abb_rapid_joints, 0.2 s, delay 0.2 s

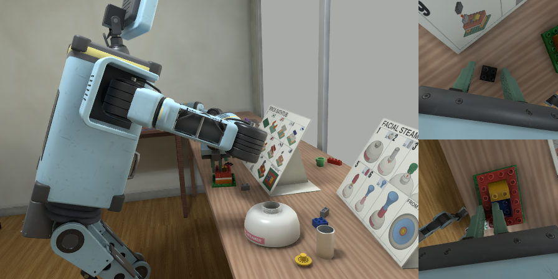R joints 87 26 -87 112 -123 70 23, 423 2 59, 17 33 -93, 90 -44 0, 15. L joints 85 37 -75 83 -101 65 -26, 575 167 40, 14 -35 -93, -92 -39 1, 47. Torso joints 440. Base. Camera -101 -1084 478, 41 88 -24, 90 -43 -7
T_ROB_R: MoveAbsJ [86.8,26.1,-86.9,111.9,-123.0,70.5,22.7], vmax, fine, tool0;
T_ROB_R: g_MoveTo 15.2;
T_ROB_L: MoveAbsJ [85.1,37.4,-75.3,83.1,-101.3,64.7,-26.1], vmax, fine, tool0;
T_ROB_L: g_MoveTo 47.4;
Set_torso [440.2];
Set_base [0.0,0.0,0.0];

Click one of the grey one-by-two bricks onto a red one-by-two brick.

T_ROB_R: MoveAbsJ [87.0,25.9,-86.8,111.7,-122.4,71.0,22.7], vmax, fine, tool0;
T_ROB_R: g_MoveTo 29.0;
Set_base [0.2,-0.1,0.0];
